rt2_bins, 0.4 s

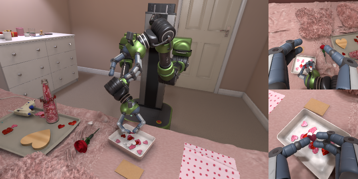R 811 67 645, 65 30 -70, 42 -91 0, 9, tips 0 -15 129, 12 14 130, -12 6 131. L 840 24 921, 74 -19 -64, -25 -97 0, 54, tips 0 36 145, 12 -35 147, -12 -35 147. Camera 1303 211 1099, -87 -25 -42, -30 95 5

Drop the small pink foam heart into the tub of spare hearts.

0 129 129 127 128 128 128 255 128 128 128 128 128 128 128 128 128 129 127 128 128 128 128 146 128 128 128 128 128 128 128 128 128
